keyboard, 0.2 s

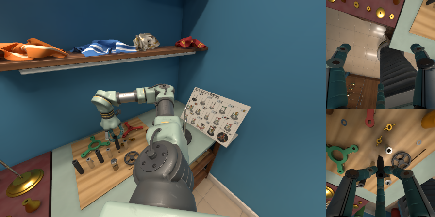R -268 479 453, 0 100 0, 74 0 -67, 16, tips 0 -16 146, 14 8 146, -14 8 145. L -421 298 -20, 0 100 0, 10 0 99, 142, tips 0 82 147, 71 -41 147, -71 -41 147. Base. Head -84 32. Camera 623, 0 53 85, 100 0 0

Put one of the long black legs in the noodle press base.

R> d32 r33 w2 e7 x15
